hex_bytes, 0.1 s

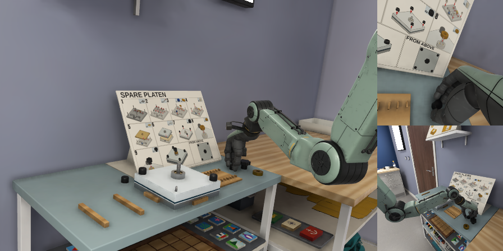R 201 357 1152, -1 100 4, -19 -4 98, 21, tips 19 34 149, 31 74 150, 8 75 150, -13 48 79. Base. Camera 377, 2 19 98, 100 -9 0

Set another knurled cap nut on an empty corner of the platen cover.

800800800800800800FA58008127FB8007EE8008007EE800800800800800800800
